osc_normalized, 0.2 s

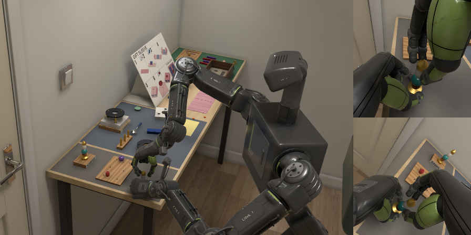R 463 -165 80, -1 2 -100, 93 -36 -2, 25, tips 15 28 124, 23 68 125, 7 68 125, -10 41 63, -22 40 56. L 467 -166 13, -16 -69 -70, -97 25 -3, 14, tips 18 -27 124, 15 -66 125, 6 -45 63, -10 -43 56, -22 -42 51. Base. Camera 622 1174 1094, -17 -85 -49, -99 15 8

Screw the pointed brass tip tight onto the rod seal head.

[-0.001, -0.003, 0.000, 0.005, -0.007, 0.628, 0.49, -0.001, -0.004, 0.006, 0.002, -0.007, 0.004, 0.000, 0.000, 0.000, 0.001, -0.003, 0.006, -0.001, -0.001, 0.007, -0.001, -0.002, 0.000, 0.000, 0.000, 0.000, 1.00, 0.000, 0.000, 0.000, 0.000, 0.000, 0.000, 0.000, 0.000, 0.000, 0.000, 0.000, 0.000, 0.000, 0.000, 0.000, 0.000, 0.000, 0.000]
